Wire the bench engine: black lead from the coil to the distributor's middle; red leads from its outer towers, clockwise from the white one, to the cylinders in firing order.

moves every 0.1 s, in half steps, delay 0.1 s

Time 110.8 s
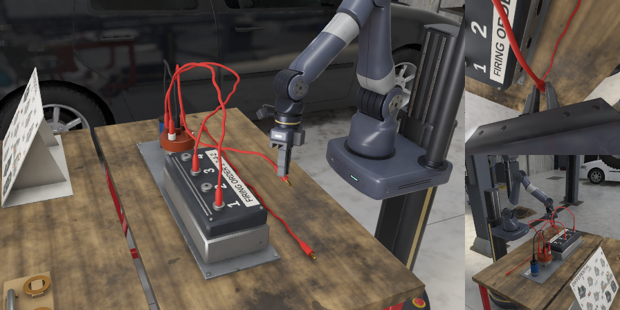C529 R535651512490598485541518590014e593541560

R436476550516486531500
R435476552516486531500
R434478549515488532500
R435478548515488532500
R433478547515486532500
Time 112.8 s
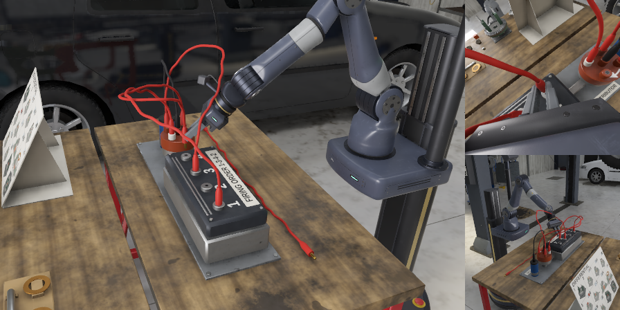C529 R473643539429571502503500600014e575548562

hold
hold
R502498501
hold
hold
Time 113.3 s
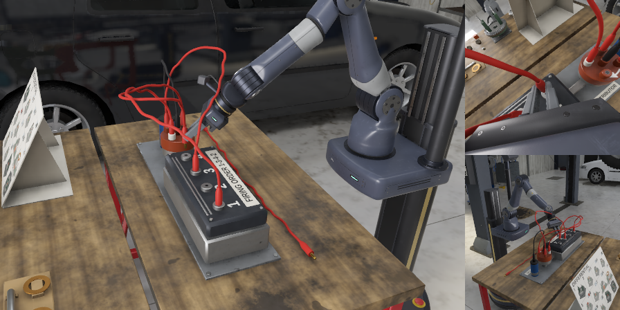C529 R473643539429571502503500600014e575548562

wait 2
R502512501499500502500
R504524500
R503524499497500501500
R502516501
R501514503
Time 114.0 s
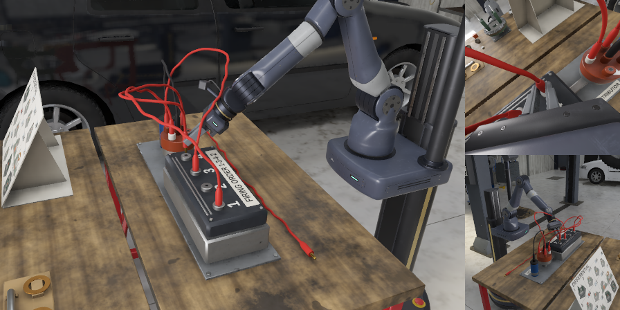C529 R474647538429570501503501600014e573550561

R502516501
R502518501
R502524501
R499538502500500496500
R499554502500500491500
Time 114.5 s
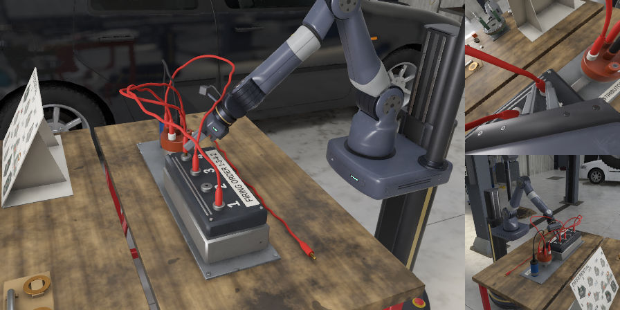C529 R474651538428569501503501600014e570552560

R499554502499500488500
R499562502500500487500
R499564502
R499558502
R502530501499500493500
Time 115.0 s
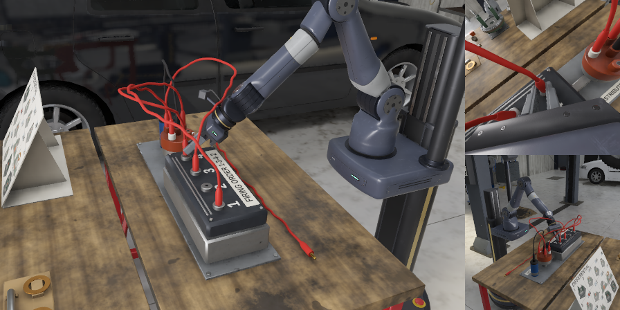C529 R473655538429571502503501600015e568553559

R502508501499500497500
R504496502500500500500
R504486502499500502500
R504484502
hold
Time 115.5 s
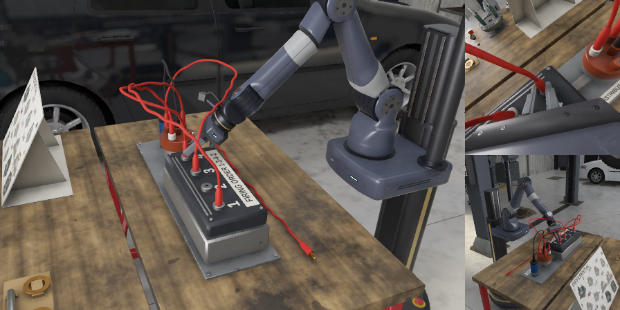C529 R473655538429571502503501600014e569553560

hold
R504484502499500502512
hold
hold
hold
R507492499
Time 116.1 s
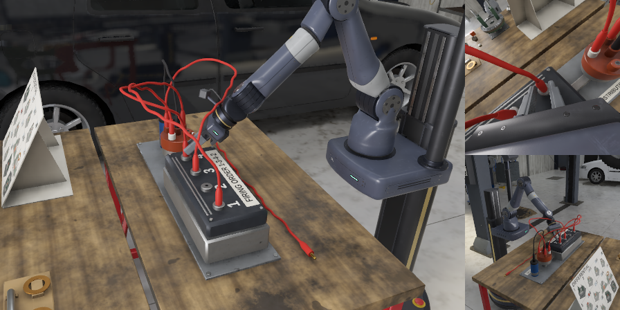C529 R474653539429570501503501600026e570552560

R524476501
R547466500
R570462500
R589468498
R601480500
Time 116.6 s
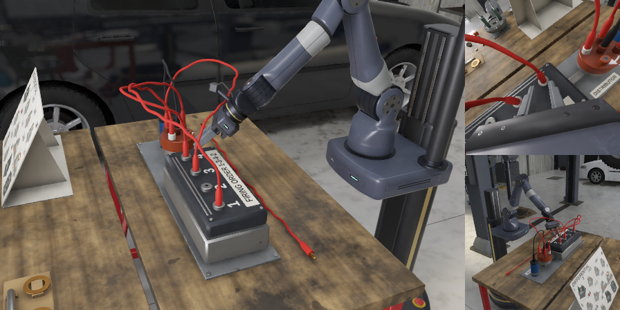C529 R485646538428570501503501600026e584544563

R600496511502500501500
R595506530503500499500
R572512548510496498500
R537514559521490498500
R513514563530486495500
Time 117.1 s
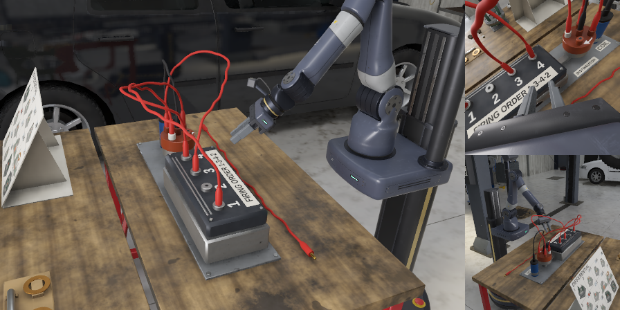C529 R508646545428570503501496600026e596539568

R501514559533484492500
R496512556535484493500
R494512555533484492500
R492512554533484492500
R491512554531484491500
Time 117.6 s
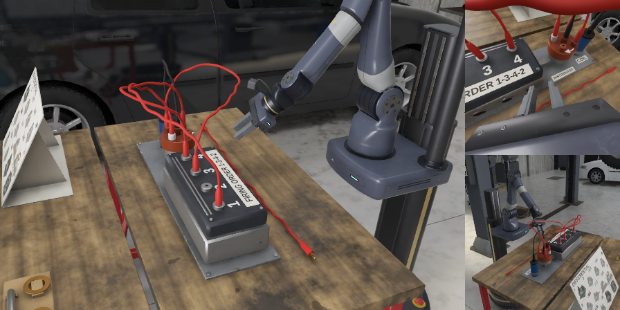C529 R508649561432571515485466593026e594539570

R488510554532484490500
R488510554532484490500
R489512553531482489500
R487510552531482487500
R487510552530484486500
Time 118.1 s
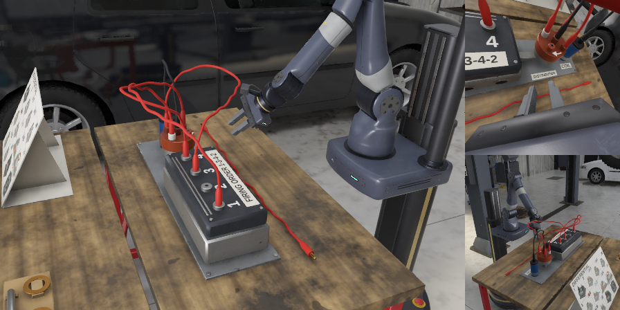C529 R505653575435572525466444575026e588541572

R486510554530484486500
R486510554530484486500
R484510553529482483500
R485510551527482482500
R485510551527484482500
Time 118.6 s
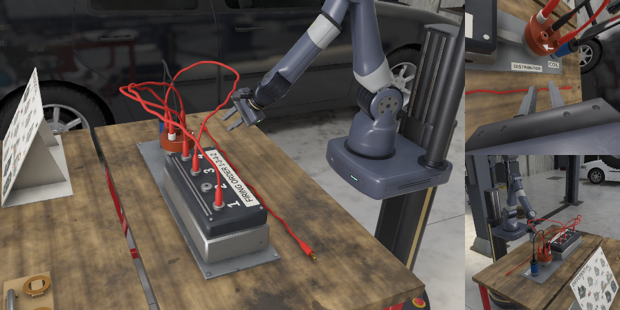C529 R501656589441573535447432551026e581543575

R486510549528484481500
R485512551528482481500
R485512551526482480500
R485512551526482480500
R486512549524482479500
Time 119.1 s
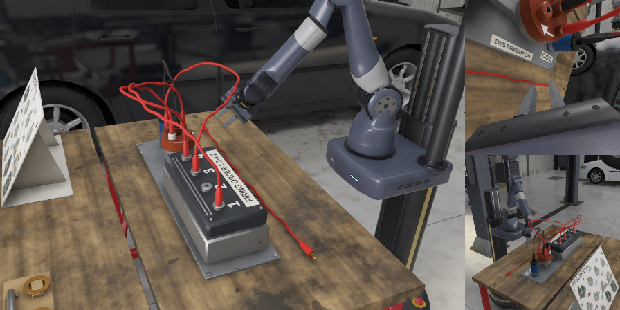C529 R496659603448573545428435524026e574547579

R485512551525484477500
R486512549523484478500
R486514549524482476500
R488514550522482475500
R486514549522482475500
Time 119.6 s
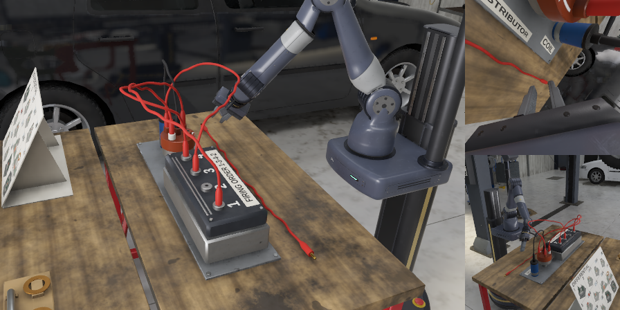C529 R492663616456573553413450497026e566552583

R486514549522484475500
R487518547520484474500
R488518545518482473500
R488520545518482473500
R488522545516484472500
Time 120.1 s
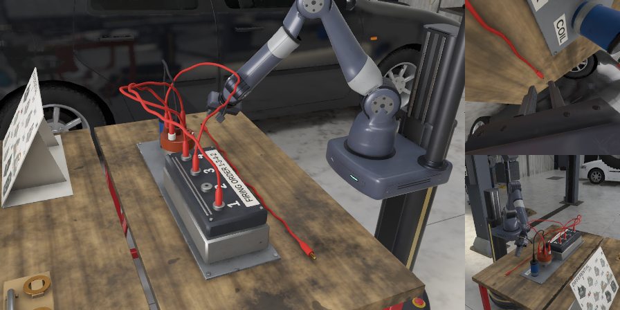C529 R488668630466572561406478473026e558559588

R489526544517484471500
R490528537513486475500
R491532531508490484500
R494524521505494491500
R497510510
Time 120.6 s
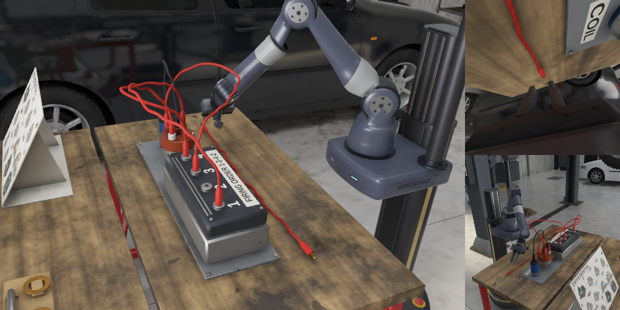C529 R485676639473571565407499462026e551567592

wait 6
R503500499
hold
R501500498
hold
hold
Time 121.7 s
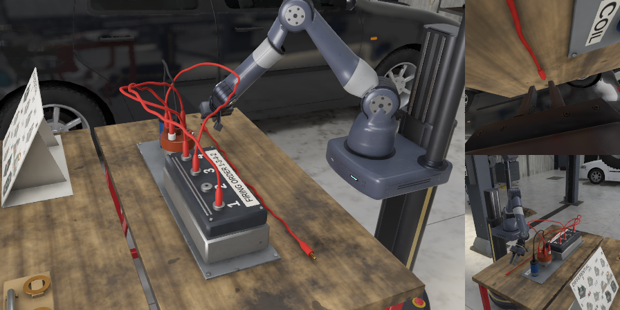C529 R485676640473571565407500462026e550567592

R496518516502500501500
R489536530
R485544537
R487538534
R489532530
R491524527
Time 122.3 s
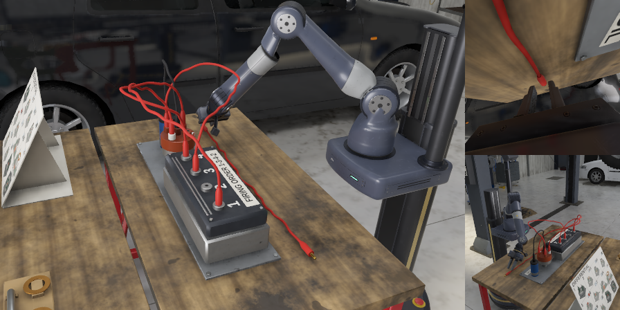C529 R482686648473571565407500462026e544576598

R494518520
R495512513
R497504505
hold
hold
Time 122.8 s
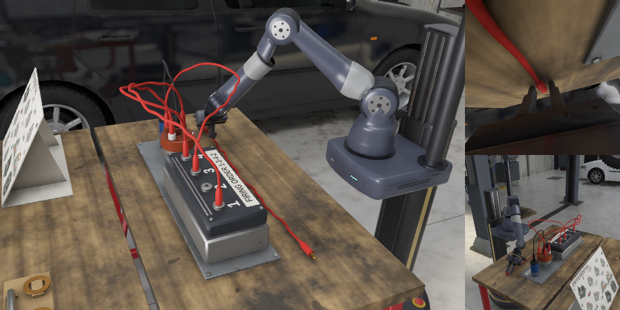C529 R480689652473571565407500462026e543579600

hold
hold
R502498501501500498474
hold
hold
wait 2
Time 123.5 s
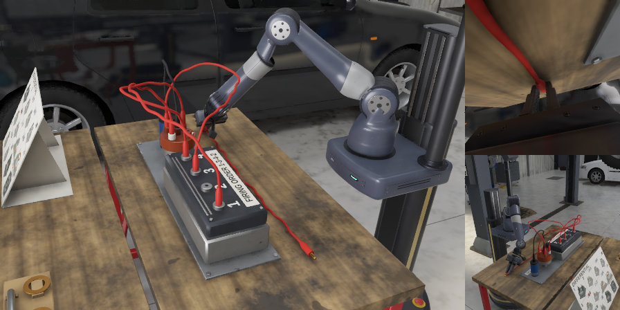C529 R480689652473571566407500462015e543579600

hold
R503482499499500502500
R501450498496502503500
R503432495490508506500
R505436489479518510500
R507446486474522511500
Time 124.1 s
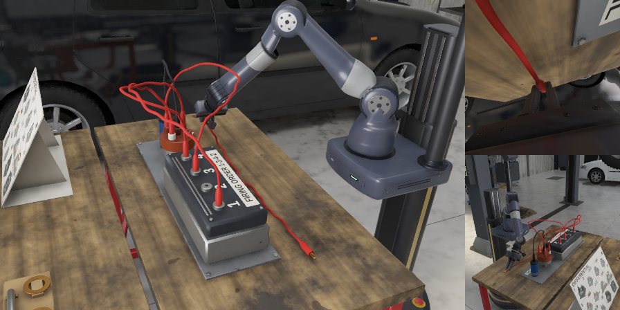C529 R480678650474575562405493468015e549571599

R507450481471522512500
R508454475471522512500
R510456471470524514500
R510458467472524515500
R512460463473522513500
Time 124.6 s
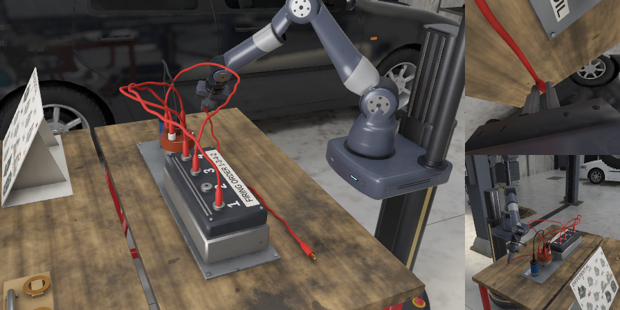C529 R482666644476586546403476493015e558561598

R514464460471522512500
R515468458471522512500
R514470455471522512500
R515470454471524512500
R516472452471524512500
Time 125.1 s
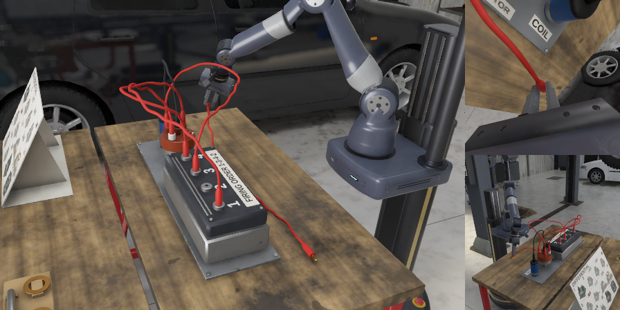C529 R486656631472593526409466524015e567553596

R516474452470522514500
R516478452470522514500
R515478449471522512500
R515478449471522512500
R515478449471522512500
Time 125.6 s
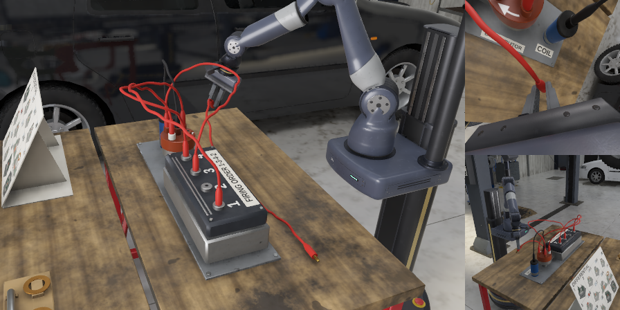C529 R490651618465593509420465549015e576547593

R513480448470522514500
R511480447470522514500
R510480449471522512500
R509480448471522512500
R507480447471522512500
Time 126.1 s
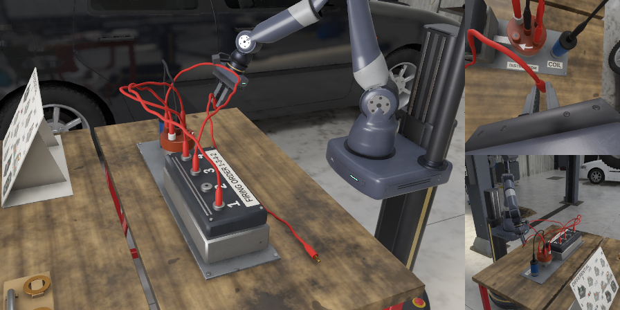C529 R493646604454589493437473573015e584543590

R505480446471522512500
R498480447472524515500
R493482447472524515500
R486484448470522514500
R477488452471522512500
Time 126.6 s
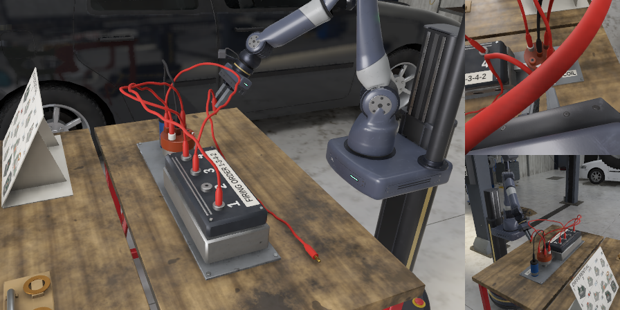C529 R491641590440578482457488590015e589541586

R461496458474520511500
R444504465479514510500
R436508472487508507500
R440510476
R453508483
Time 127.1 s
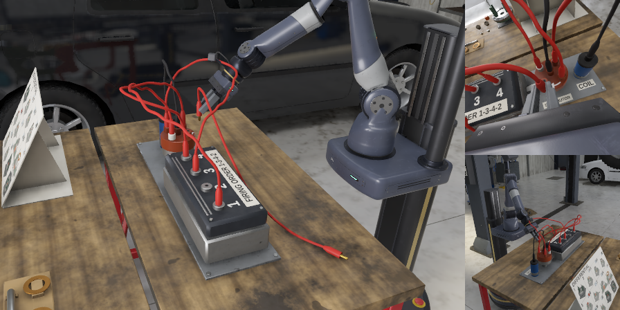C529 R476643580433571478468499595015e579545585

R463506488
R477502493
R490500497
hold
hold
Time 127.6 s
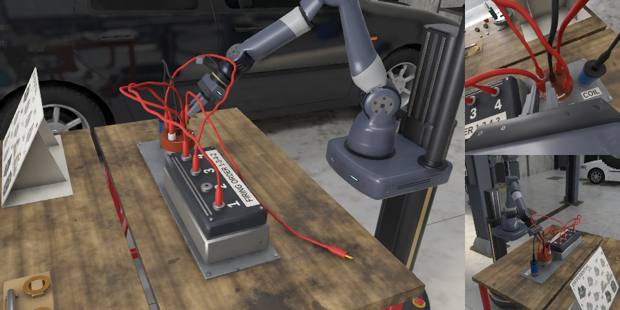C529 R471643579433571478468499595015e574547585

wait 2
R504514502498502499500
R503528504496502500500
R501526503496500500500
R501516503
R502512501
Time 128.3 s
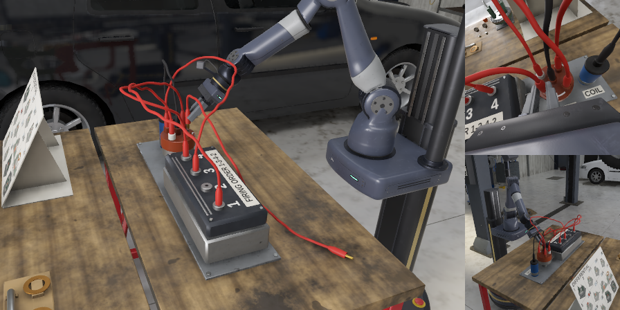C529 R472648579433571477469502595015e571549586

R502514501
R500518500
R502524501501500498500
R502536501502500496500
R500544500502500492500
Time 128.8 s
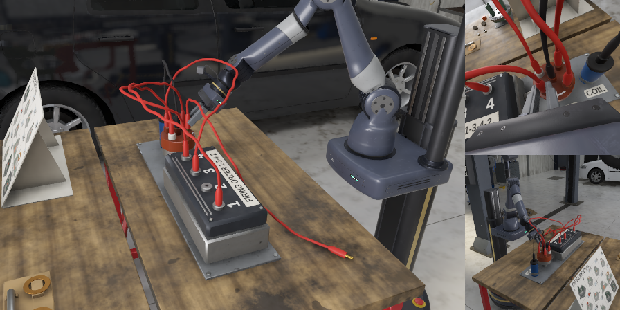C529 R472653579433571477469502595015e568551586

R500546500503500490500
R500548500503500490500
hold
R500546500
R500532500502500492500
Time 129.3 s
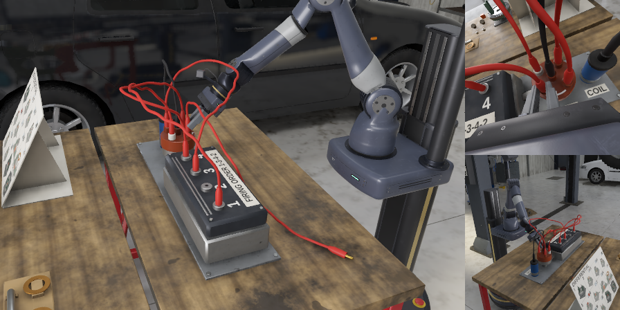C529 R472654579433570477468501595015e567552586

R502516501500500496500
R502506501499502497500
R502498501
R502496501500500500500
hold
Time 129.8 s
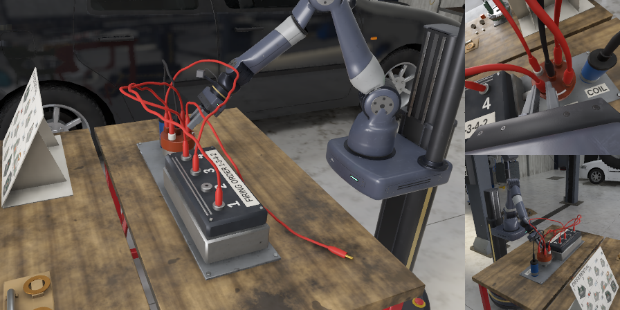C529 R471654579433571477469501595015e568551586

hold
hold
R502496501500500500511
hold
hold
hold
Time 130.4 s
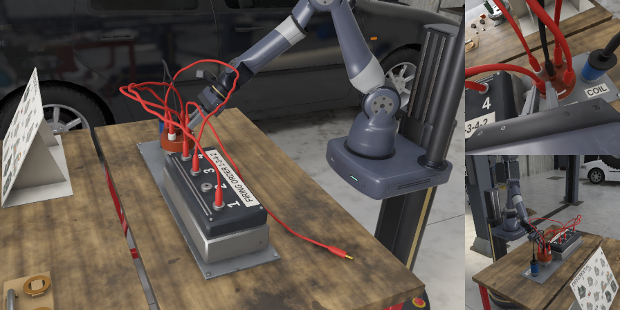C529 R472654579433571477468501595015e568551586

hold
hold
hold
hold
R510492503
R525476508
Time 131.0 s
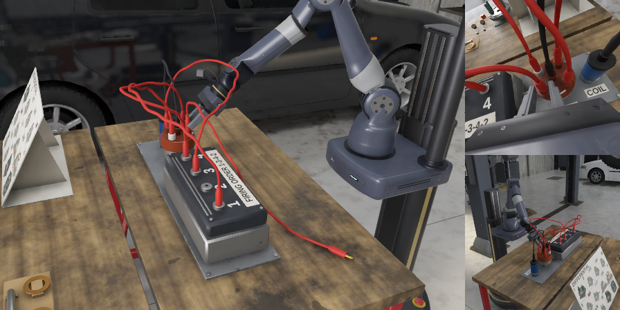C529 R472654579433571477468501595026e569550586

R544464516
R565460522
R582468524
R596482520
R596500497495500497500
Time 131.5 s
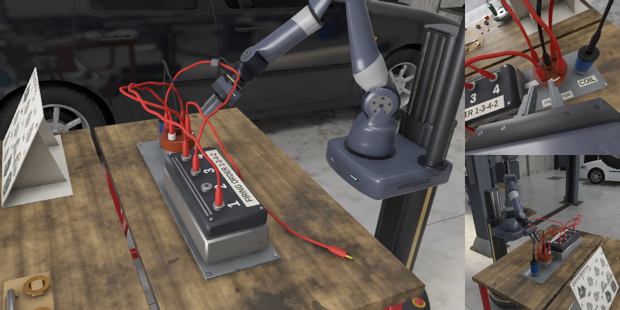C529 R490645585433570477468501595026e586542587

R585510465485500490500
R570514442477502484500
R559514434472502481500
R550514433471500478500
R547514434471500474500
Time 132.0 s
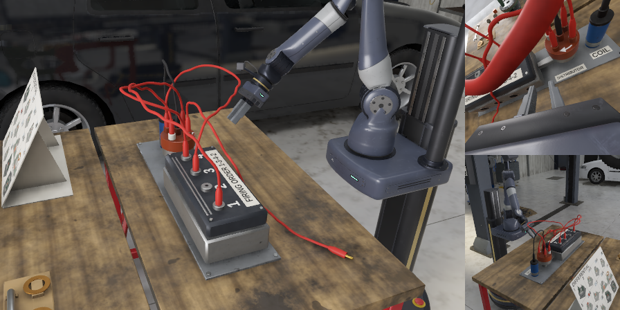C529 R508648572441572464471522593026e594539584

R545512433473502473500
R545512433474502471500
R544514432477502470500
R544514432478502468500
R541512433481502468500
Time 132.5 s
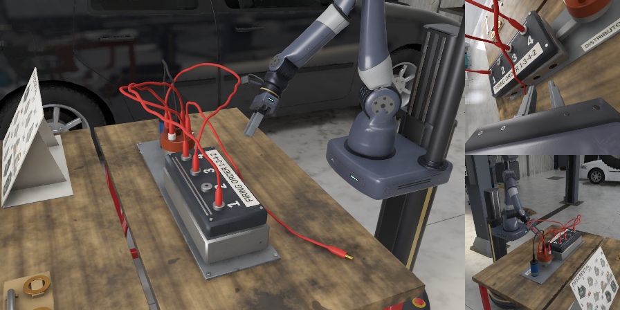C529 R520652554460575448483549585026e592539581

R540512435482504469500
R541512433485504468500
R543512434487504464500
R540512435490504463500
R540512435491504464500
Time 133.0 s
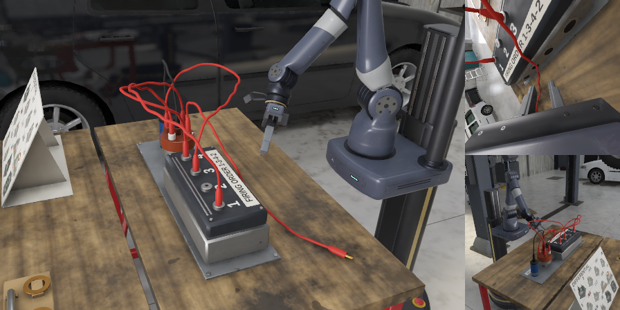C529 R531655536482577438504563577026e588541576

R539512437493504465500
R539512437496504464500
R539512437499504463500
R539512437500504462500
R540514440502504461500
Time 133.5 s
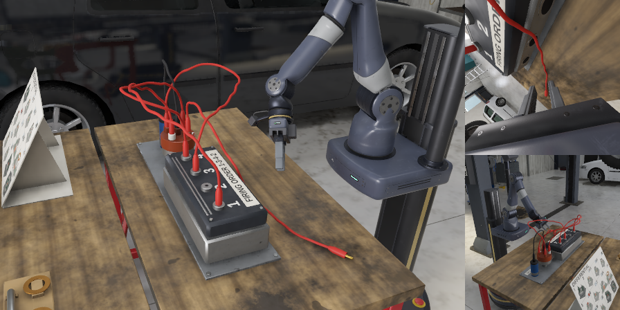C529 R542659518506577436528560575026e582544568

R539514441505504464500
R539514441507504465500
R541516442509504464500
R537518445513504466500
R536518447515504467500
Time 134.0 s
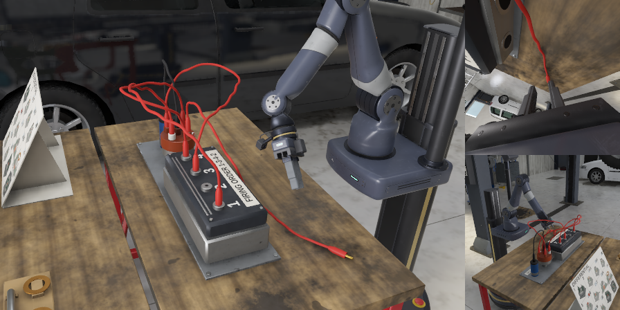C529 R552663502529575441549541577026e576549557

R539518446516504465500
R538520448517504466500
R536524451518504469500
R537528454519504472500
R533532461515502479500
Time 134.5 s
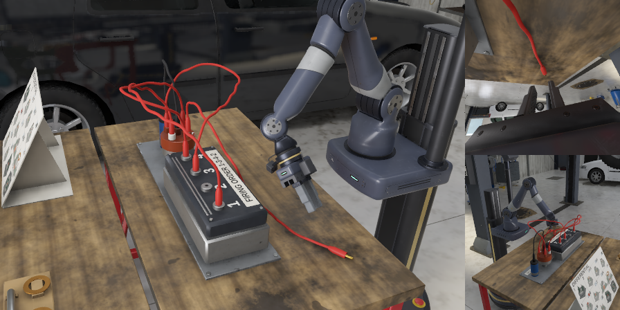C529 R563670486552572453561508579026e570559543

R525532473511500488500
R514524485505500494500
R507510495
hold
hold
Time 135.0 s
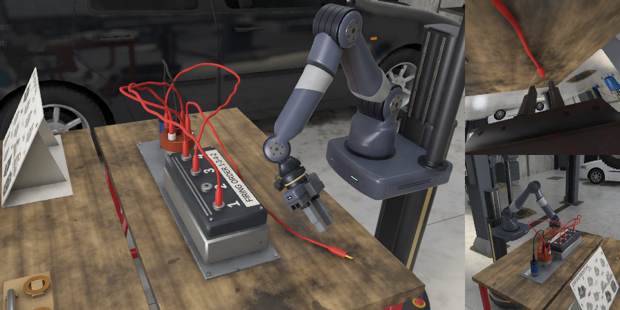C529 R567675482556571457561500579026e569563537

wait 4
R500498504
hold
hold
hold
R510522494
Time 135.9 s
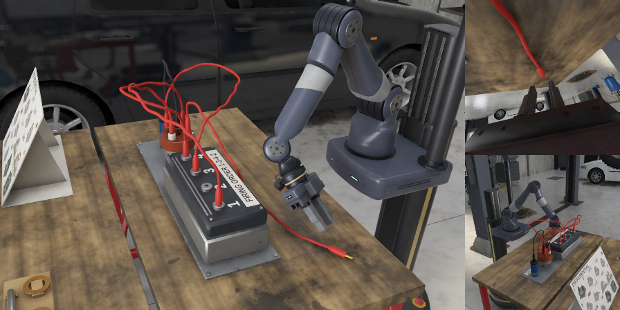C529 R567675482556571457561500579026e569563537

R520542488
R527548482502500501500
R527542482
R525534481
R523526485
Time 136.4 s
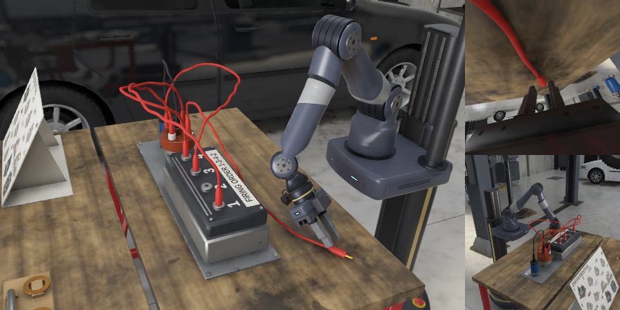C529 R574687477556571457561500579026e568570530

R519516489499498502500
R512510495
R505504498
hold
hold
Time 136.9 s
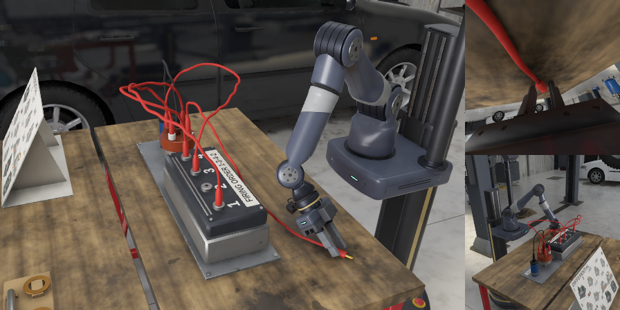C529 R576690475556571458560500580026e568572527

hold
hold
R502500501500500500474
hold
hold
R499498502
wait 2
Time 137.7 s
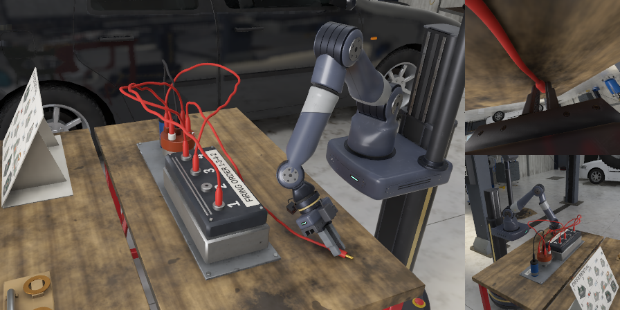C529 R576690475556571458560500580014e568572527

R501480503
R500450504501500503500
R495430504503496511500
R489430508508492524500
R481434511510490532500
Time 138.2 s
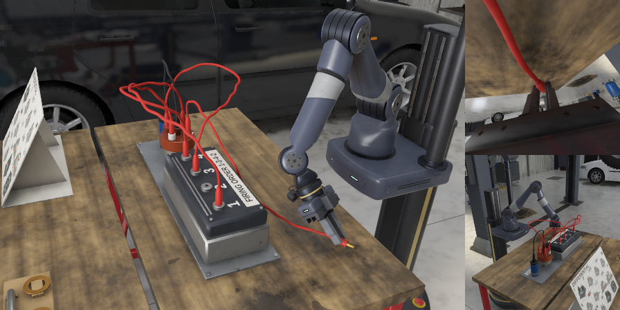C529 R574676476548579463557504582014e576561533

R475438514512488533500
R467442517514488534500
R460446517513490536500
R456450520511490535500
R451454525512488533500
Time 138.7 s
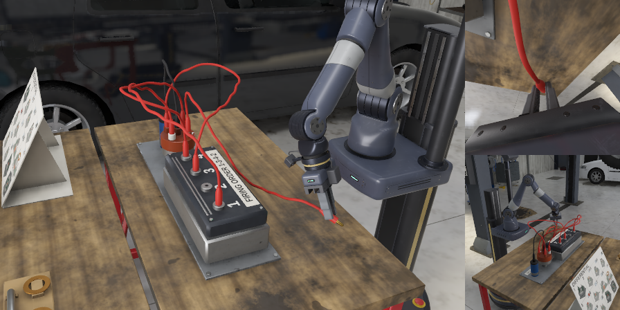C529 R564661481523594476546511588014e588549542

R446458526514488534500
R443460524513488536500
R440464525511488535500
R437466526511490535500
R436470528511490535500
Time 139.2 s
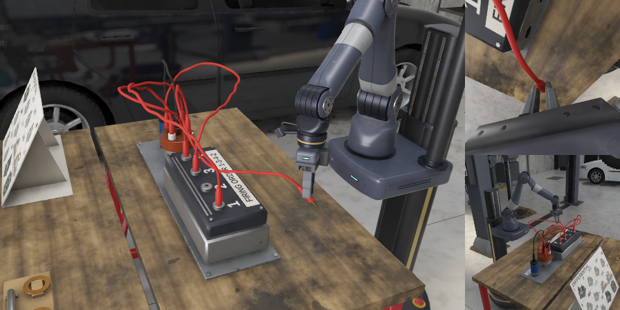C529 R549652487497599487534513593014e594545548

R434470527513488536500
R434472527514488534500
R433472526513490536500
R433474526511490535500
R432476523511490535500
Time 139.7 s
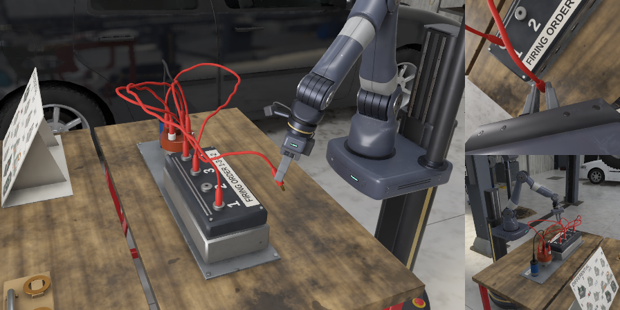C529 R531645493466594497520510597014e595544550

R430478523511490535500
R431480521511488535500
R430482518513488536500
R428486517513490536500
R426494514511490531500
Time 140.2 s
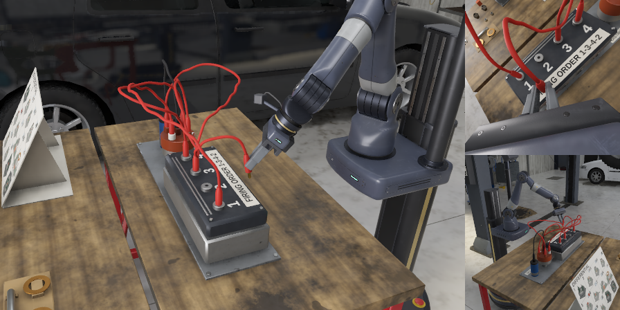C529 R510640498435576502506502600014e593545549

R421502509507492522500
R425508506504496513500
R434508506
R448508505
R462506503
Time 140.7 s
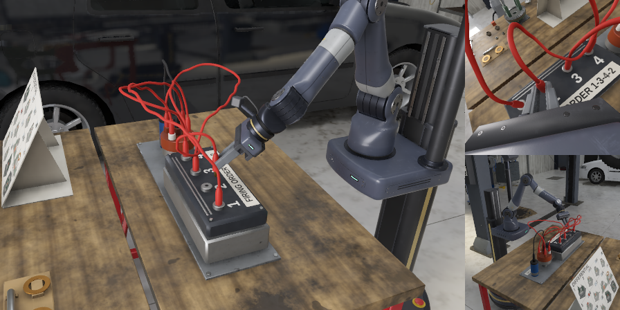C529 R493642499429571503503500600014e583550545

R479504502
hold
R498498504
hold
hold
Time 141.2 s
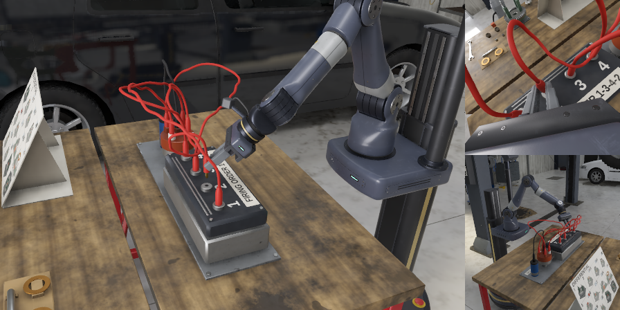C529 R490643499429571502503500600014e581551545

hold
hold
hold
R502514501498500504500
R504526502497500505500
R502526501
